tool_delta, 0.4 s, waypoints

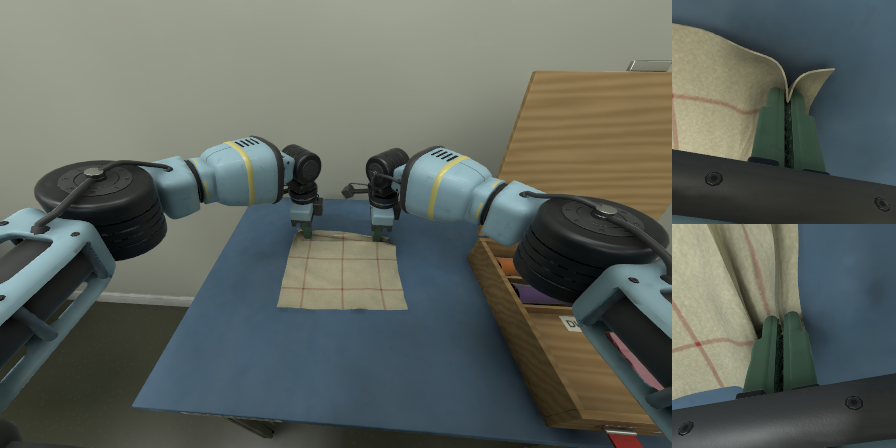R 110 436 433, 1 100 1, 8 -1 100, 3. L -79 436 449, 0 100 1, 8 -1 100, 3. Base. Head 5 42. Camera 449, 0 67 74, 100 0 0

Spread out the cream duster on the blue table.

R500497504501499500502 L501497505502500501502 B500500500 E499500
